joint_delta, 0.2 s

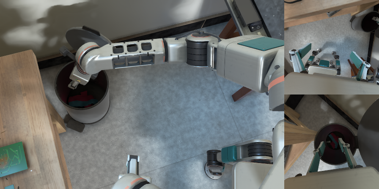R joints 78 31 -30 68 57 -83 52, 801 -427 377, 31 -6 -95, -24 -97 -2, 55. L joints 162 9 -101 101 143 -95 116, 571 -15 768, 0 0 -100, 0 -100 0, 144. Torso joints 25. Camera 605 -44 1497, -6 -29 -95, -99 -9 9

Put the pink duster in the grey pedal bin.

R505512511537525455519500
